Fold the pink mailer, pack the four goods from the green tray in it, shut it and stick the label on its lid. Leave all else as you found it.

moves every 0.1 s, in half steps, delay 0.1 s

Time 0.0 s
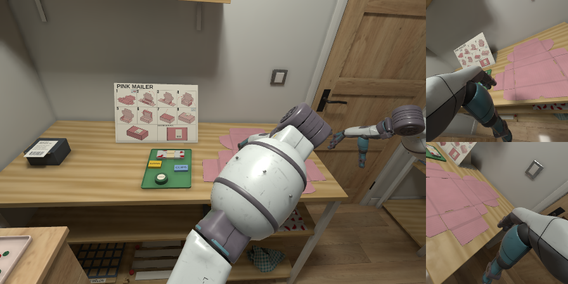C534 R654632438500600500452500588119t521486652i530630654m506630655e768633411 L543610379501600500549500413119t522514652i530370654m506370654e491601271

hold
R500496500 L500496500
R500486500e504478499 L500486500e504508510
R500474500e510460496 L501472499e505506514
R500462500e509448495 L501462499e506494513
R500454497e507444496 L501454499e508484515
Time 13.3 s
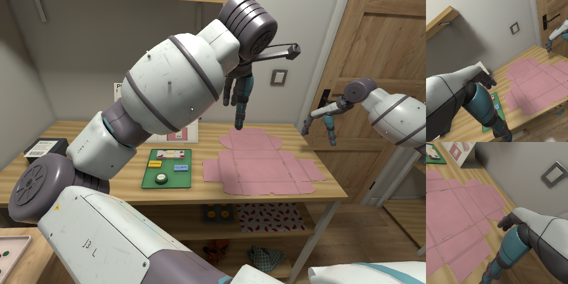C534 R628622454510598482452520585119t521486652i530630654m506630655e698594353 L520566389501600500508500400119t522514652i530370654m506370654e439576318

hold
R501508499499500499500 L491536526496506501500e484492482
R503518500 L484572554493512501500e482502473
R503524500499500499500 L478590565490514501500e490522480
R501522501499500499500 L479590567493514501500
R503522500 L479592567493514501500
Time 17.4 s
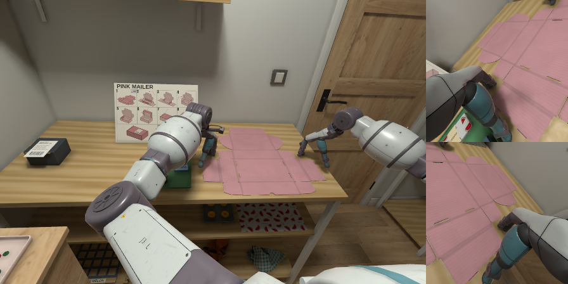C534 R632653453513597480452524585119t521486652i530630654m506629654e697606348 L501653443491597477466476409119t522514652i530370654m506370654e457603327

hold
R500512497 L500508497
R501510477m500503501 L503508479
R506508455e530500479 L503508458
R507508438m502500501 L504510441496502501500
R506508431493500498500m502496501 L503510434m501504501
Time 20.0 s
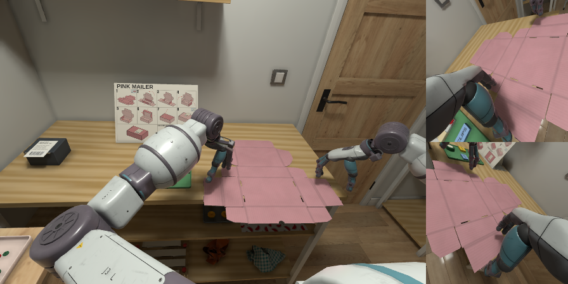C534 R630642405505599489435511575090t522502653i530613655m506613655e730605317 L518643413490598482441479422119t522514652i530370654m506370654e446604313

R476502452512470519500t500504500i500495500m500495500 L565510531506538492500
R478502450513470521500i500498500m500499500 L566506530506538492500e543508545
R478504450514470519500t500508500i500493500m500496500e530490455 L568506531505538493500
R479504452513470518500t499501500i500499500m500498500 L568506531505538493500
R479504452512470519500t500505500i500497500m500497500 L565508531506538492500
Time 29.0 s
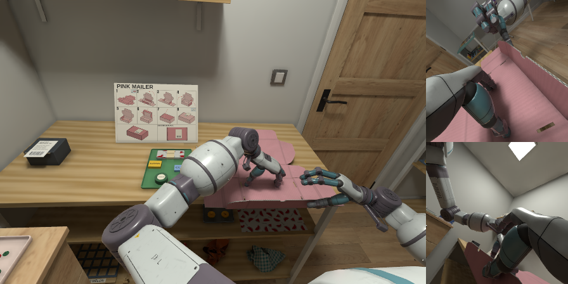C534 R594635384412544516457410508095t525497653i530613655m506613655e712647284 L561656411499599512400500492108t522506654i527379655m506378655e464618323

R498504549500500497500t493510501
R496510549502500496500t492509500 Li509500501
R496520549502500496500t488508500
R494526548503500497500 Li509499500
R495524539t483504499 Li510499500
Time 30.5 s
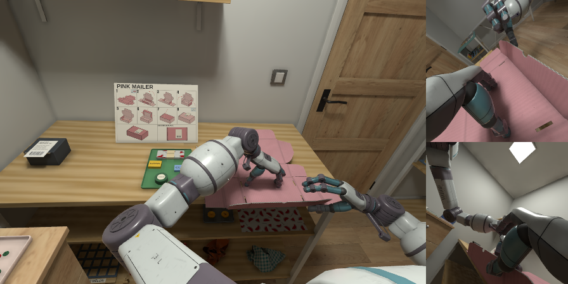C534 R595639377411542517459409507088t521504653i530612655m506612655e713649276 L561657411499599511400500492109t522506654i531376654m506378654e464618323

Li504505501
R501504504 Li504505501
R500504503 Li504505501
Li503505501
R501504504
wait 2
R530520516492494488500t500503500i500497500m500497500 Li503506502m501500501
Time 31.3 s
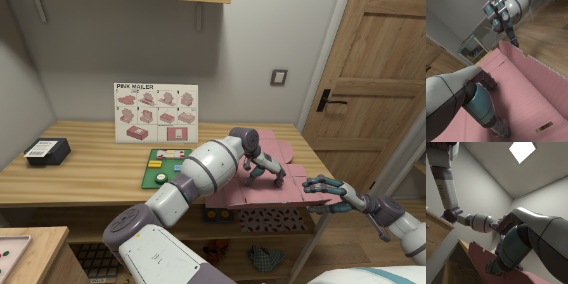C534 R595639376411542517459409507088t521504653i530612655m506612655e713649276 L561657411499599511400500492108t522506654i530377654m505378654e464618323

R562536528486488478500i500498500m500499500
R583530539489488478500t501512500i500492500m500496499e556438542 Lm501500501
R578518543491490484500t500501500i500498500m500498500e543448539
R552496556494492490500t500505500i500496500m500497500e517466552 Li503506502m501499500
R518478569496490496500t499496500i500502500m500500501e489484572
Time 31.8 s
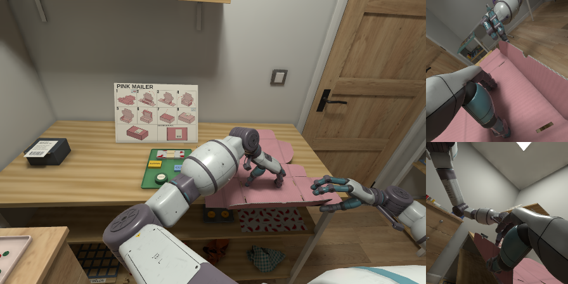C534 R612644383417555506446417510077t522510653i530607655m506609654e723637286 L562656411499599511400500492107t522506654i530378655m505379655e464618323

R480468574499488499500e468496587
R451472568501486499500e453502592
R429482547501486499500e448506580
R416490523500486500500e449508563 Li503506501m500499500
R415504495500486500500
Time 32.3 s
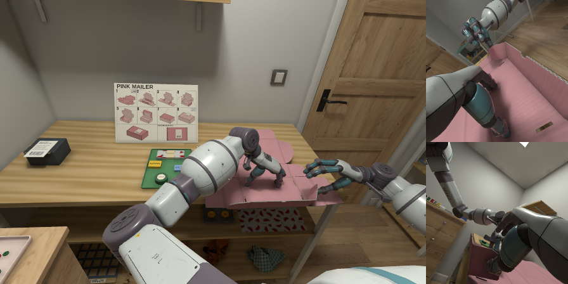C534 R602637397417556495444417504081t522507653i530608655m506609655e711637308 L561656411499599511400500492108t522506654i530378655m506378655e464618324

R424514474500488500500
R440526454500488500500 Li503506501
R457530442500488500500e491516487
R478522460499492501500
R496508493t501501500
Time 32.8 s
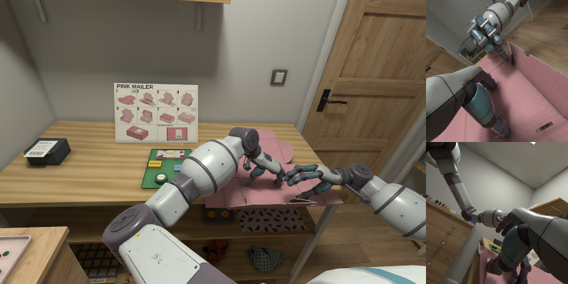C534 R585641386419556486443418497081t519507653i530608655m506609655e705642308 L562656411499599511400500492108t522506654i530377654m506378655e464618324

R514494531499504501500
R528480558500510500500t503501500
R549480561500514500500e516480510
R563486551499514501500e529480496 Lm500499500
R576492534499514501500t500499500 Li503507502
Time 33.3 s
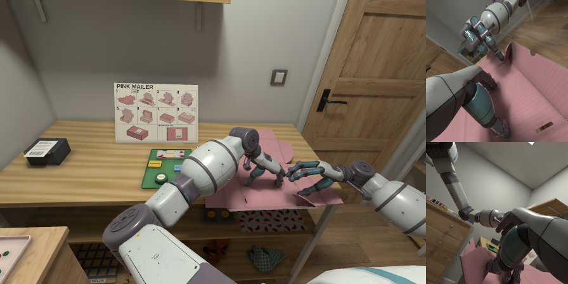C534 R592638395418556491444417501080t522509653i530608655m506609655e708638309 L561657411499599511400500492108t522506654i530377654m506378654e464618323

R581496525497514500500t499497500i500502500m500501500 L500540497t500499500i502506501m500501500
R589486525494522502500t499494500i500505500m500505500 L492510494506500519500t500496500i501507501m500505500
R592476528488528505500t500491500i500509500m500508500e554476447 L485480489513498515500t500502499i501499500m500498500
R583474536484532506500t500490500i500510500m500510500e548474458 L491476484516498512500t500507499i501497501m500492500
R565478546481530506500t500489500i500510500m500511500 L503484482516500510500t500510498m500489500
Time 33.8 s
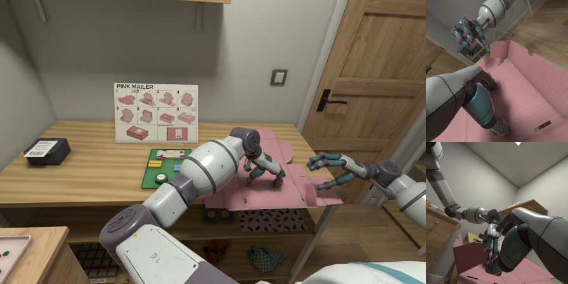C534 R615633403416554504447417516094t521501653i530615655m506615655e720633299 L560654410496599517400497491107t522505653i530378655m506378655e460616321

R544496562475526508500t500489499i500510499m500511499 L508502479515502508500t500506499i499494499m500494500
R529504581473524508500t500491498m500510499 L511502485515502505500
R516512593470522508500i500505499e485494537 L511506485515502502500
R510512596470520508500t500497499i500504499e482490546 L508506482515500502500
R508512594471520510500e479492548 L510504481514500501500
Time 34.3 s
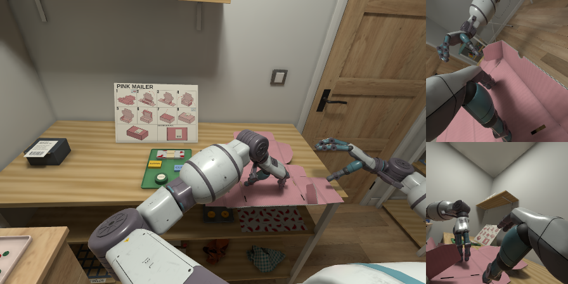C534 R624631423414550510460421547119t521487652i530628654m506629654e719631305 L562653406491595531401494491119t521514652i530370654m506370655e458617317

R507512593471520510500i500501500e476490548 L510502481514502501500
R507514593470520508500e477488550 L511504482516502500500
R506512594470520508500e477484550 L510504484517502501500
R506520591470522508500e479484548 L510508481514502501500
R505520587470522508500e479482545 L510502484514500501500
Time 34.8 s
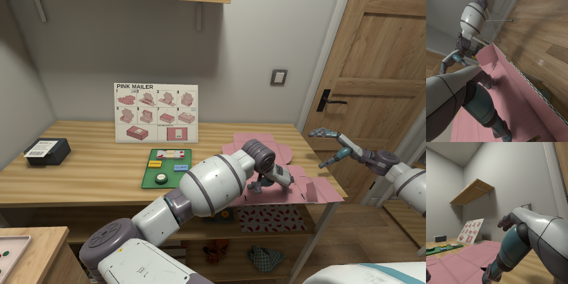C534 R627634448412545512476435573119t521486652i530630653m506630654e712627319 L565653401490589544401493491119t521514652i530370653m506370655e455620312

R502528578471522507500e479484540 L511504482516500500500
R499534571473524508500e479486534 L510504484514502501500
R498542564473524508500 L506508492508502501500
R496546559471524507500 L503516503
R495552558471524507500 L500514506
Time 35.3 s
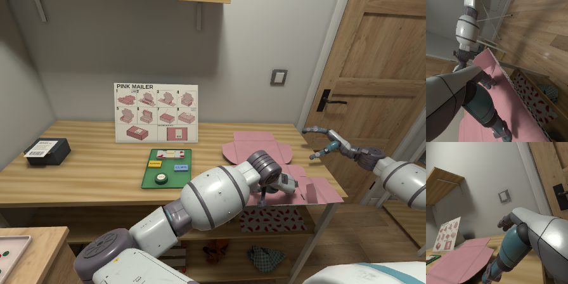C534 R627641467411542517497456590119t521486652i530630653m506630654e706623329 L567654399490584554401494491119t521514652i530370653m506370655e455622308

R494550556471524507500 L500506503500500500500
R491550553471522507500
R493546549474522507500
R495532531484514503500
R496514511494506500500
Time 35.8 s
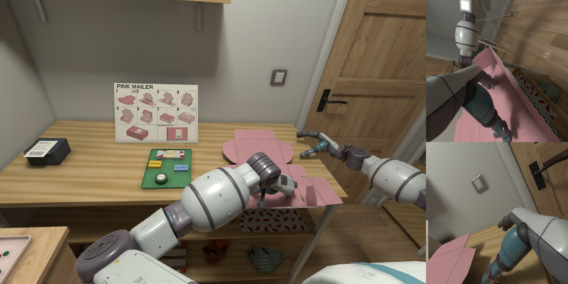C534 R627653482412540525518480596119t521486652i530630653m506630654e701619337 L567655399490584554401494491119t521514652i530370653m506370655e455623308

hold
hold
hold
hold
R497502500
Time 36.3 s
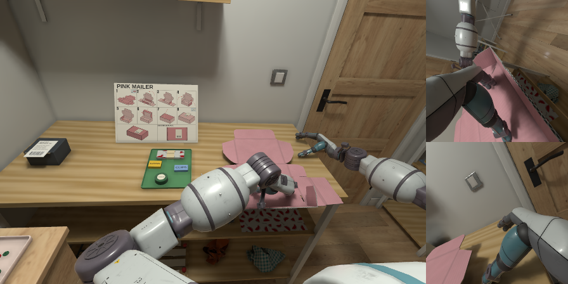C534 R626654482412541525519481596119t521486652i530630654m506630654e701619337 L567655399490584554401494491119t521514652i530370653m506370655e455623308

R497500497
R497500497
hold
hold
hold
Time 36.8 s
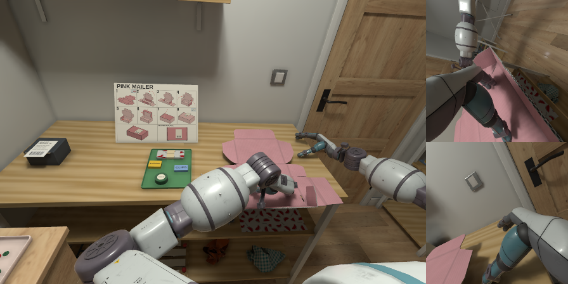C534 R626654482412541525519481596119t521486652i530630654m506630654e701619337 L567655399490584554401494491119t521514652i529370653m506370655e455623308

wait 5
L497514503
L496528504
L496538504
R494502502 L495544507i503502501
R467506508 L495542510i504503501
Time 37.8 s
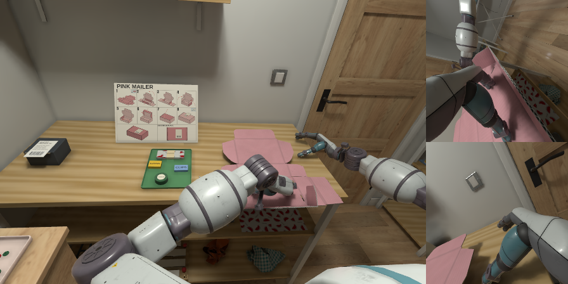C534 R626653481412541525519481596119t521486652i530630654m506630654e701619337 L566657399494584555400498492119t521514652i524368652m506370655e454624306

R437508513e477496523 Li508504502
R423506515e471492528 Li509505503
R427496514500496500500e474488528 Li510507504
R438470502500488500500e488474526 Li511508504e513502515
R451448490499480499500e506462524 Li511509504
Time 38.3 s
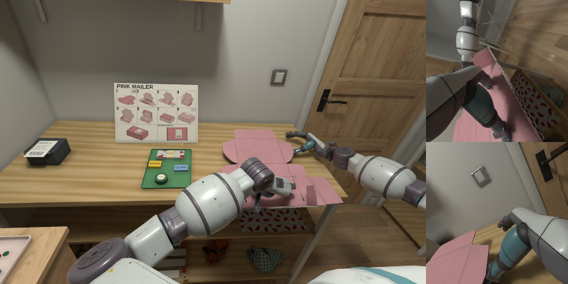C534 R609652483412541523517481597119t521486652i530630654m506630654e695616343 L566658399496583555400500492119t520514652i524366651m506370655e453624305

R456440477499472499500e510460520 Lt502499500i512510504
R450460462497468497500t501500500e506470516 L500534506i510510504
R448470450499468496500e509474510 Li511511504
R450478440499468493500e515474505 Lt502498501i511512504
R460490434501472489500e525470502 Li512512505
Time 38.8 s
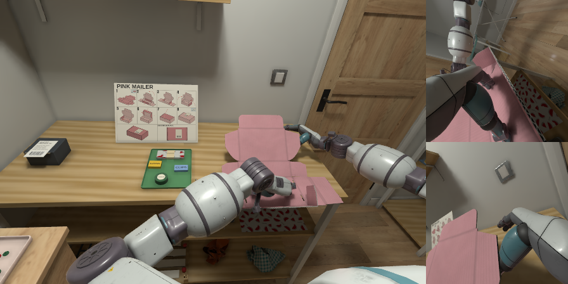C534 R595640471410543500491481598119t521487652i530630654m506630654e698608347 L566658400496583555400501492119t521516651i525367652m506370655e453623305

R470496433501476486500 Lt503497501i512513505
R478506439500480482500 Lt503496501i512514505
R482514446501484480500t501499499 Li513515505
R485518449504486478500 Li513515505
R487520450503486476500 Lt502495502i513515505
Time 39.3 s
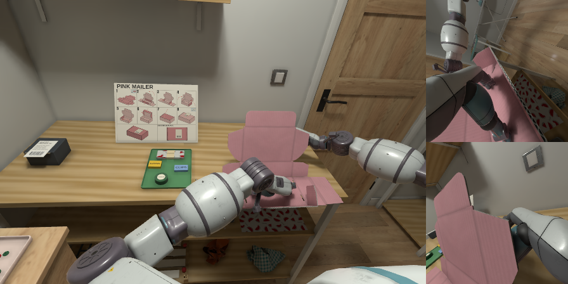C534 R589641453419556484469482594119t521490652i530630654m506630654e705599346 L567658400496583555400501491119t521515651i527368652m506370655e453624305

R495512449503490479500e530446500 Li514516505
R499512448502494485500t502496499e534454494 Lt502494502i514516505
R503512452t502498499e533470486 Lt502494501
R504516456t502499500 Lt502494501i513517505
R504518462t501499500
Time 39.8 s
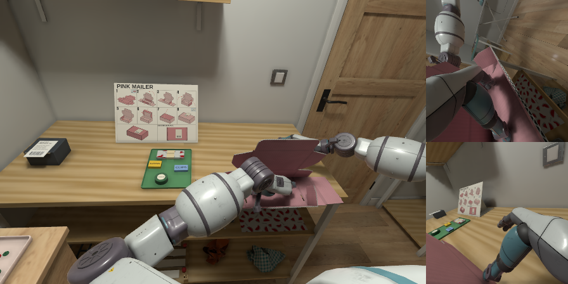C534 R588644439428567481461485591117t522493652i530630654m506630654e713590344 L567657400496583555400502491119t521513652i529369653m506370655e453624305

R503524468t501498500 Lt503495501
R500520479 Lt503495501i513517505
R496512498 Lt503497501
R491498532
R489490566t502490498e461506529
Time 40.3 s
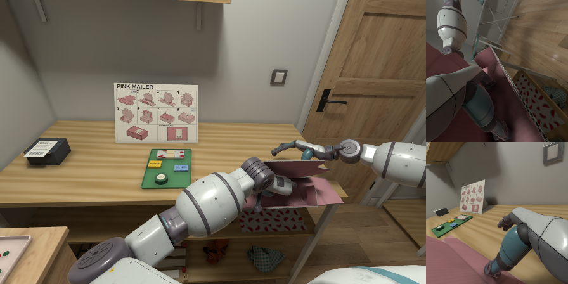C534 R589646434429567480461485591110t523500654i530630654m506630654e714591343 L567657400496583555400502490119t521511652i530370653m506370655e453624305

R492500587e448516535 Li513517505
R504514592t500497499e444528531 L493534501t502491503i507512504m500502500
R542516575t498499501e469526514 L490506498490502519500t500489502i502509502m500505500
R581498559501502499500t498497500e500510494 L486478499483502517500t500487501i501511502m500508500
R607488533503500495500t498496500e528492483 L481472517475500514500t500490500i500513501m500510500
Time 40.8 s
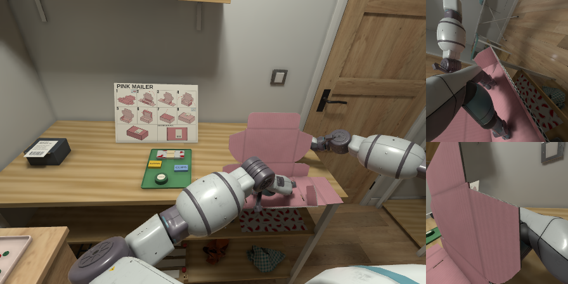C534 R593646453429567480461485591119t523491652i530630654m506630654e705595348 L566656400495585552400499490108t522503654i530374655m506373655e453622307

R608486511505496490500t499496499e537480478 L478480533467500508500t500498499m500511500
R605492498507492483500e538476480 L476492540460500503500t500499499m500511500
R595494496508486482500t499501501i500498501m500498501e531476483 L476496542462498502500t500498500i500502499m500505500
R573504492510478481500t499501501 L479512534469498501500i500503500m500504500
R547508490513472481500m500499500 L486526523477498499500i500504500
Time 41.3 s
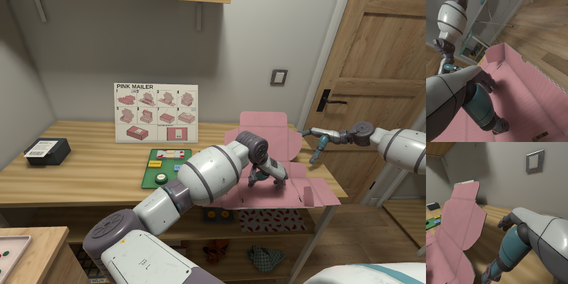C534 R621643455439576479452485586119t522487652i530629654m506629655e713590344 L560653407492597524401494491089t522496653i530386655m506387654e459615320

R532510488514470480500 L491540511489498499500t500495500i500502500
R526510487514468480500 L494546502t500484500i500508501m500505500
R523512490513468481500 L496548501t501478499i499513501m500507500
R522516494511468479500 L497546503t500505500i501502500m500499500
R520520496511468479500e489482515
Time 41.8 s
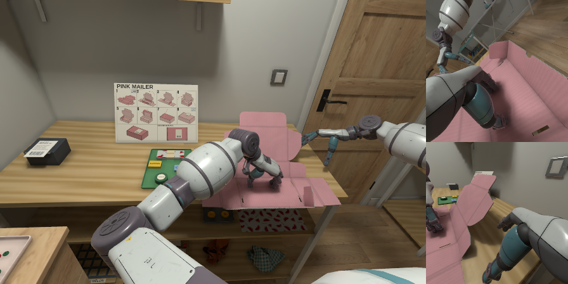C534 R630645451460588476427485567119t521488652i530626655m506629654e710588347 L559656408498598518400499491066t522478653i528390655m506394655e460617320

R522516494513470481500e492482512
R522514491513470481500e494484511
R522512491513470481500 Lt500504499i502501501
R522516491513468481500 Lt500502500i502502502
R523514493513468481500 Lt500501500
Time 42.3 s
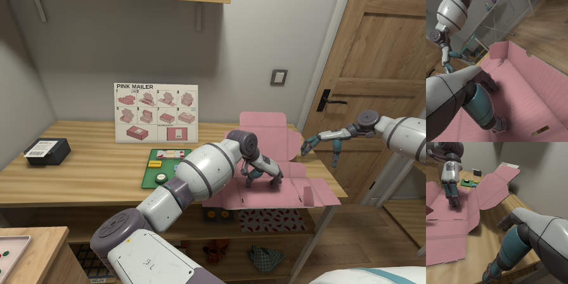C534 R637649448482596479410492542119t521488652i530626655m506629654e709584349 L559656409499598517400501491085t521495653i529388653m506389654e460617320

R522516491511468482500
R520516490511470482500
R520516490513470481500 Li502502501
R515514490513470481500e504482502
R495510486511472482500e503482503 Li503502501
